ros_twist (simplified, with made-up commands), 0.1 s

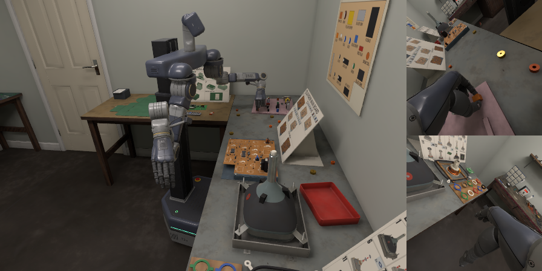R 201 -601 919, 0 0 -100, 50 -86 0, 96, tips 15 -12 123, 21 106 124, 4 106 125, -13 107 122, -28 104 102. L 313 505 770, 0 0 -100, -11 99 0, 4, tips 15 -32 124, 16 -58 126, 6 -44 73, -10 -40 65, -22 -39 59. Base. Camera 607 -1210 1443, -36 81 -46, 93 37 -6

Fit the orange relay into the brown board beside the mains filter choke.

right_twist: {linear: {x: 0.000, y: 0.000, z: 0.000}, angular: {x: 0.00, y: 0.00, z: 0.00}}
right_gripper: {position: 0.096}
right_thumb: {thumb_x: 0.000, thumb_y: 0.000, thumb_z: 0.000}
right_index: {index_x: 0.000, index_y: 0.000, index_z: 0.000}
right_middle: {middle_x: 0.000, middle_y: 0.000, middle_z: 0.000}
right_ring: {ring_x: 0.000, ring_y: 0.000, ring_z: 0.000}
right_little: {little_x: 0.000, little_y: 0.000, little_z: 0.000}
left_twist: {linear: {x: 0.005, y: -0.002, z: 0.013}, angular: {x: 0.00, y: 0.00, z: 0.00}}
left_gripper: {position: 0.000}
left_thumb: {thumb_x: 0.000, thumb_y: -0.015, thumb_z: -0.007}
left_index: {index_x: 0.003, index_y: 0.010, index_z: -0.005}
left_middle: {middle_x: 0.000, middle_y: -0.001, middle_z: -0.015}
left_ring: {ring_x: 0.000, ring_y: 0.000, ring_z: -0.014}
left_little: {little_x: 0.009, little_y: -0.001, little_z: -0.015}
cmd_vel: {linear: {x: 0.000, y: 0.000}, angular: {z: 0.00}}
